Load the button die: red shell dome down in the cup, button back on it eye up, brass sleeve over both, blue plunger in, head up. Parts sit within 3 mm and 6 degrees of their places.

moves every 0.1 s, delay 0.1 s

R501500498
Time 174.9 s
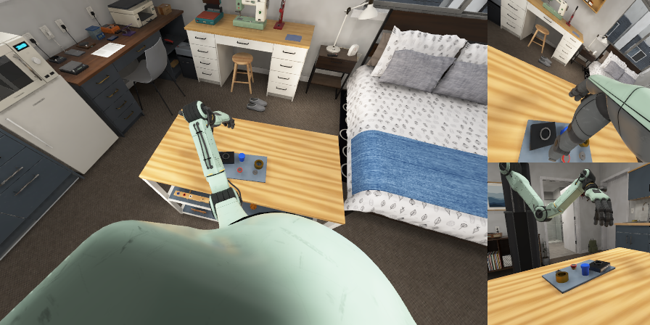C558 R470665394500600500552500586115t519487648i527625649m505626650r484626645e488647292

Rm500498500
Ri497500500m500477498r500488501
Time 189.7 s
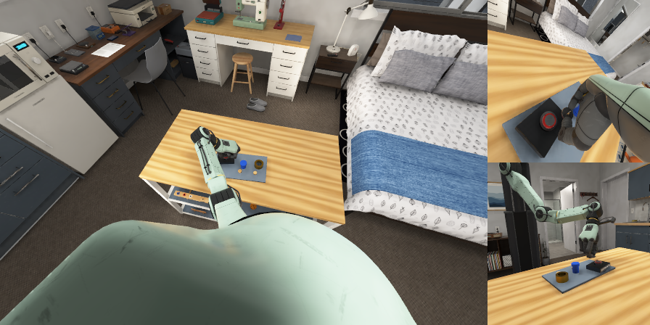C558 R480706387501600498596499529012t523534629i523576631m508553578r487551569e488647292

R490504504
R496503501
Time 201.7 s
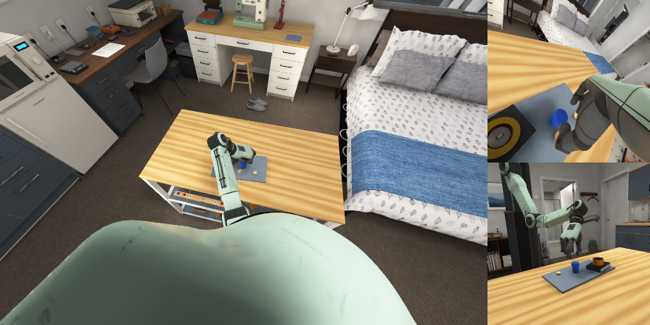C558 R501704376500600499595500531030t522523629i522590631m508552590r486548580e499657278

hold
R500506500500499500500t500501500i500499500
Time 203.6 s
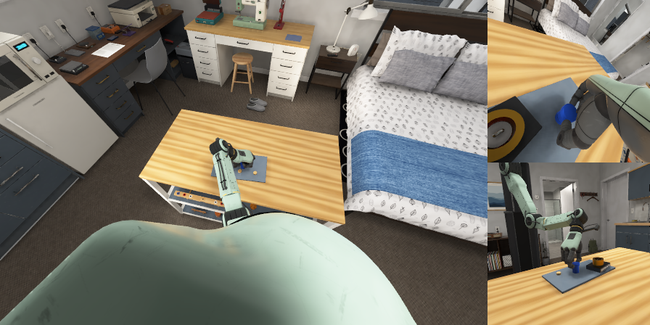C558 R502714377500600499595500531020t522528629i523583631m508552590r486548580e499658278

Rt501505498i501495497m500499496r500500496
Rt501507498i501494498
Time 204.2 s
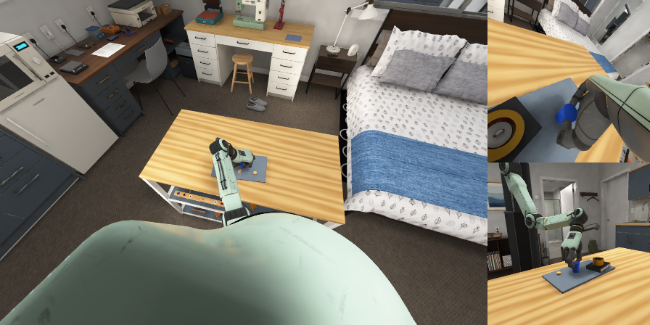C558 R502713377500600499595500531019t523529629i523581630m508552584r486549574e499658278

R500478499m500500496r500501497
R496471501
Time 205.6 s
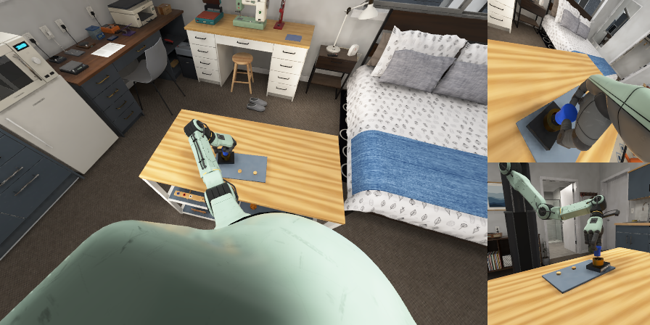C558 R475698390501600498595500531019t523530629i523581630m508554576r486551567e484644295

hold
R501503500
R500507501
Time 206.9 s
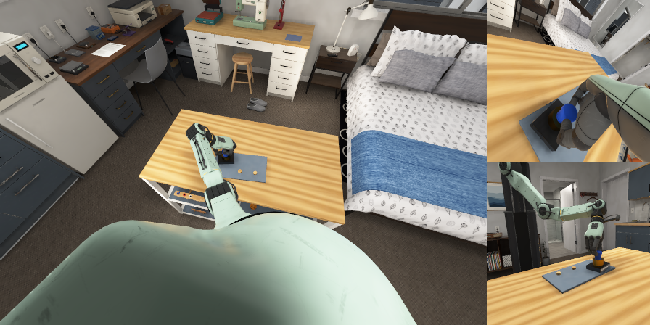C558 R475704390500600499595500531019t523530629i523581630m508554576r486551567e484643296

hold
hold
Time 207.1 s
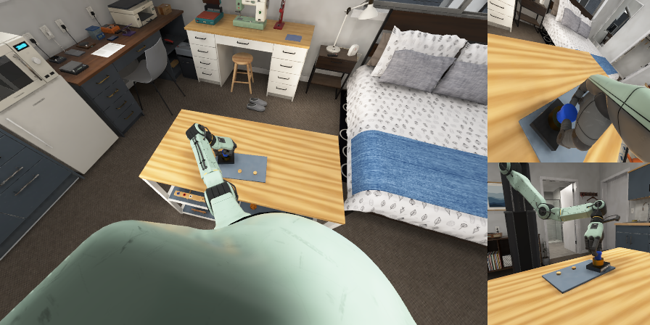C558 R475705390500600499595500531019t523530629i523582630m508554576r486551567e484644295

Rt500503499i500496499
Rt500500499i500499500
Rt500499500i500501500
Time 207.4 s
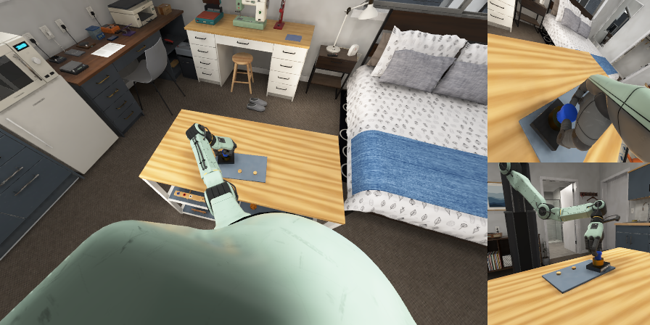C558 R475705390500600499595500531019t523530629i523582631m508554576r486551567e484644295

hold
Rt500499500i500501499
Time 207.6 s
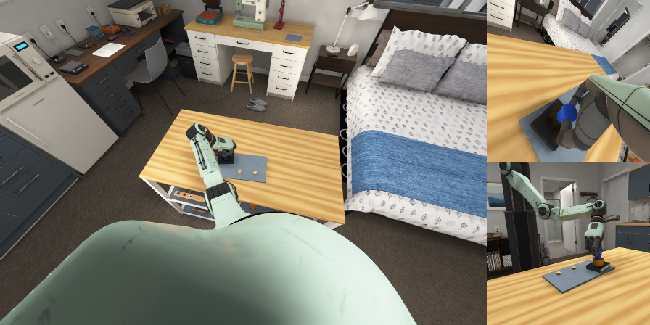C558 R475704390500600499595500531021t523529629i523583631m508554576r486551567e484644295

Rt500498500
Rt500494500i500505500m500500501r500500501
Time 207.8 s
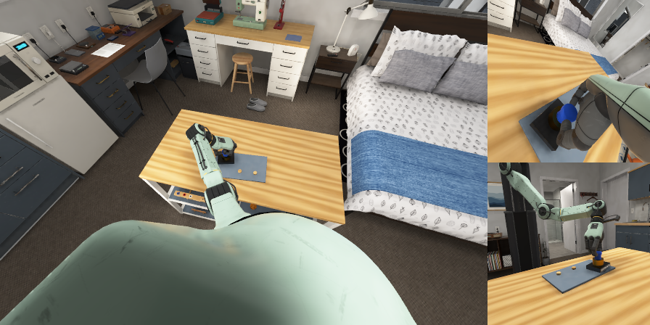C558 R475704390500600499595500531022t523528629i523584630m508554576r486551567e484644295

Ri499506500m500499506r500498506
Rt499497500i499504500m500500507
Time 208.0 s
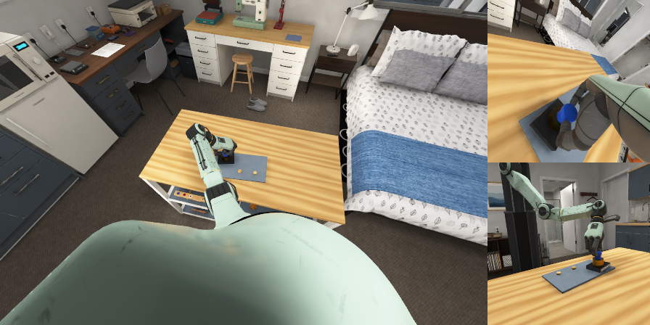C558 R475704390500600499595500531026t522525629i523586630m508554577r486551568e484644295

Rm500500507r500499506
R500497498t499498503i499502503m500500507r500499507
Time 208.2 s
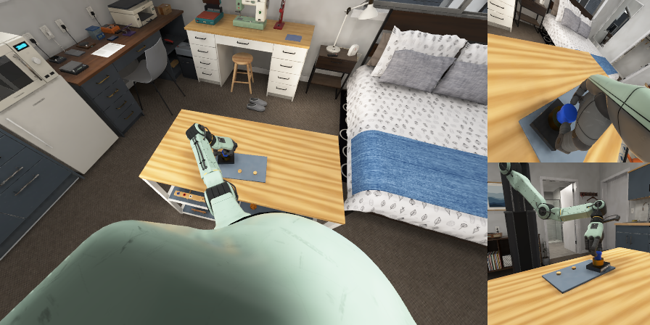C558 R475704390500600499595500531029t522523629i522589630m508553582r486549572e484644295

R500492498t498495508i498506508m500499506r500499506
R501485498t497492513i498509513
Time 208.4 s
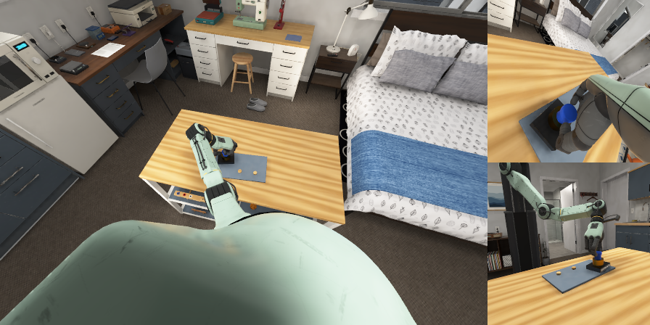C558 R475704390500600499595500531031t521522630i521590632m508553586r486549576e484644295

R501478498t496495510r500500502
R501470499t496497506m500500501
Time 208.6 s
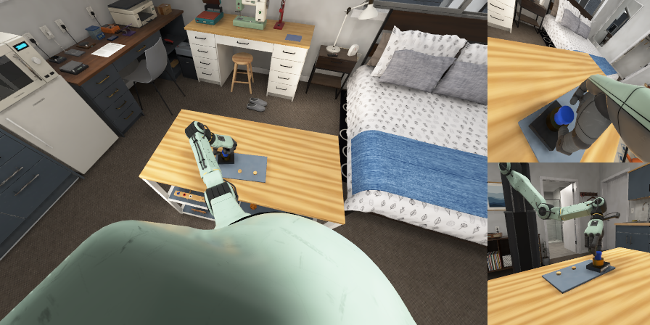C558 R475700390500600499595500531039t519517639i520597641m508553589r486548579e484644295

R500462499t500499502
R499461497t500499501
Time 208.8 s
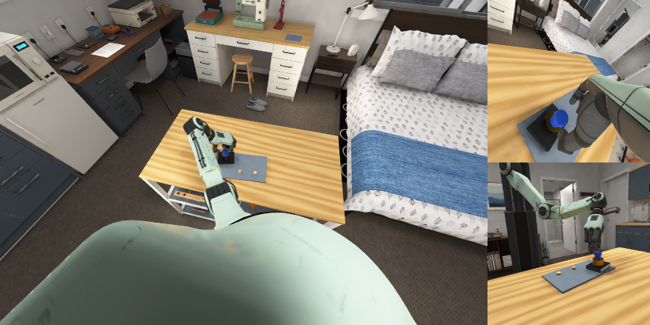C558 R475693390500600499595500531041t517515642i520598644m508553589r486548580e484643296

R497467493t503499500
R496478490
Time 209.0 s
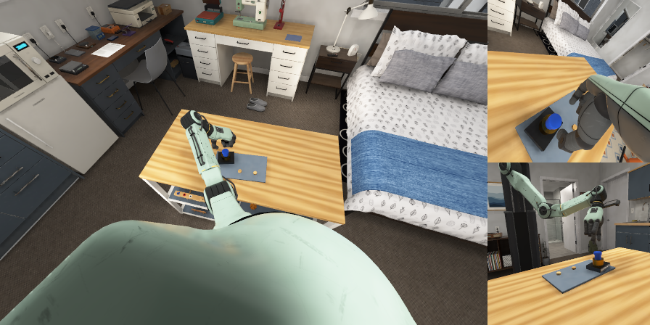C558 R475684390500600499595500531042t518515643i520598644m508553590r486548580e484643296

R495490488t501499500
R496498490
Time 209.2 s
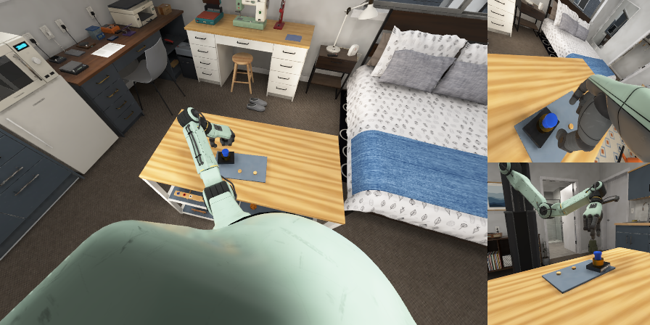C558 R474680388500600499595500531042t520514643i520598644m508553590r486548580e483643296

R499501494
hold
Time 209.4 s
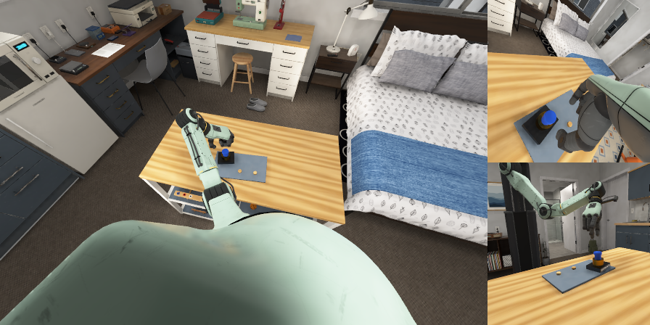C558 R473680386500600499595500531043t519514643i520598644m508553590r486548580e483643295

hold
hold
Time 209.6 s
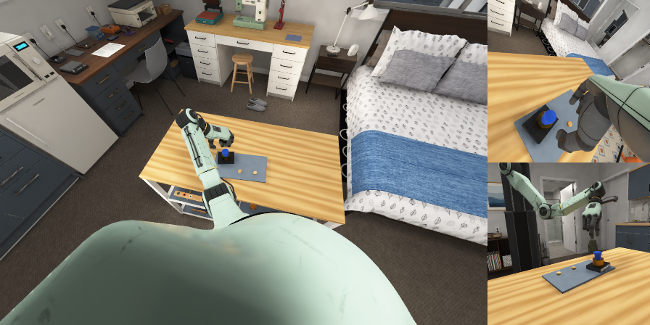C558 R473680386500600499595500531043t519514643i520598644m508553590r486548580e483644295

hold
hold
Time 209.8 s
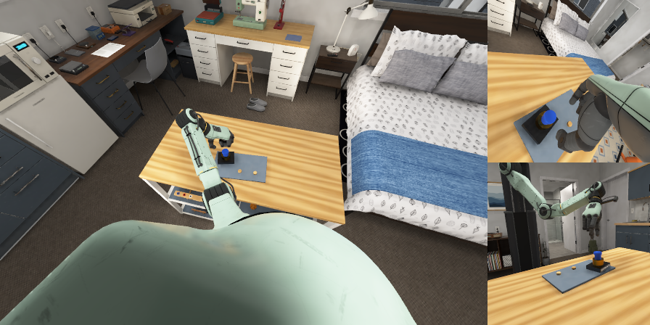C558 R473680386500600499595500531043t519514643i520598644m508553590r486548580e483644295

hold
hold
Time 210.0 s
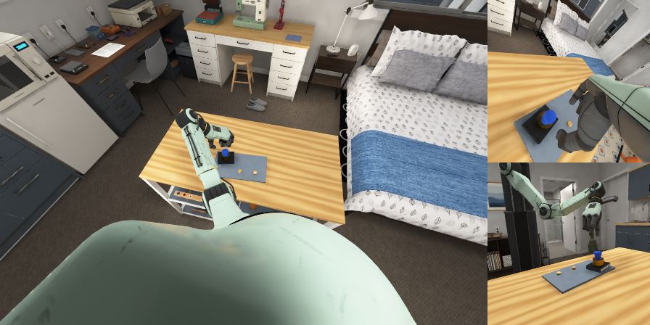C558 R473680386500600499595500531043t519514643i520598644m508553590r486548580e483644295

hold
hold
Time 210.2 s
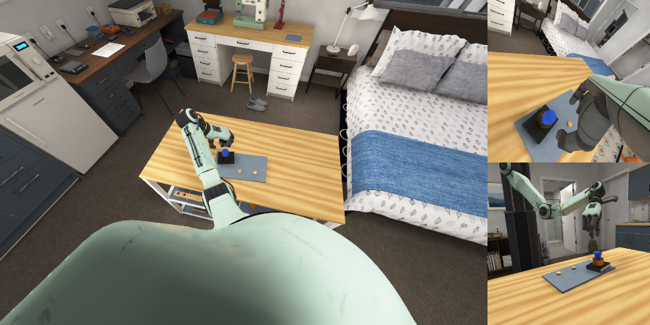C558 R473680386500600499595500531043t519514643i520598644m508553590r486548580e483644295

done
